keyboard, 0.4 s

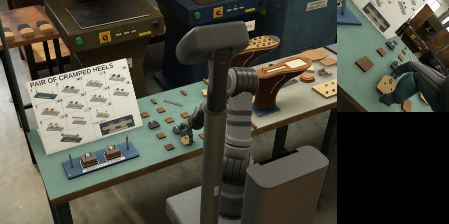R 59 1110 1349, 0 100 -1, -43 1 90, 54, tips 13 7 105, 18 73 105, 3 74 105. Base. Camera 1133, -1 59 81, 100 2 0

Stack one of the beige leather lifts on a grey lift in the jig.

> x1 thumb 0 -5 0 index 0 2 0 middle 0 -2 0
